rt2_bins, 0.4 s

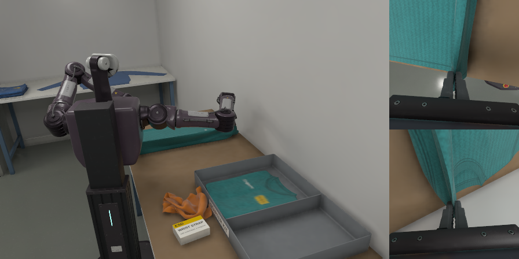R 498 -629 877, 54 -24 -81, 84 22 49, 3. L 345 -38 880, 25 7 -97, -94 -24 -26, 3. Base. Camera -1258 -342 1645, 91 -3 -40, -6 -100 -5

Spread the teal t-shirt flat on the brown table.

0 119 126 120 128 126 128 254 120 126 119 128 128 128 254 128 128 128
